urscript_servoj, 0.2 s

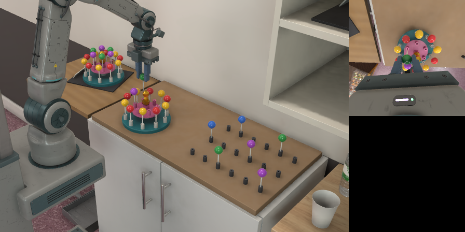R joints -5 9 -6 116 3 55 -9, 463 2 187, 0 3 -100, 11 -99 -3, 26. Torso joints 460. Base. Camera -565 -1136 976, 61 58 -53, 69 -72 1
servoj([-0.0828, 0.1538, -0.1041, 2.0313, 0.0577, 0.9575, -0.1590])
rq_move(195)
set_torso([0.460])
set_base([0.000, 0.000, 0.0000])

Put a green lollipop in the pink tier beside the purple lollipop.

servoj([-0.0850, 0.1606, -0.1034, 2.0551, 0.0519, 0.9242, -0.1549])
rq_move(207)
set_base([0.000, 0.000, 0.0001])
